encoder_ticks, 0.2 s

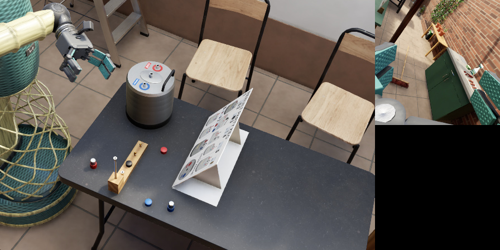R joints 147 53 62 136 50 105 75, 630 -298 635, 80 -56 -20, -44 -79 43, 112. Torso joints 644. Camera 1081 -1120 1535, -13 64 -76, 94 31 10
3719,2646,2748,3598,2622,3242,2907,112,644

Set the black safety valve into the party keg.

3679,2652,2775,3596,2632,3220,2885,112,646
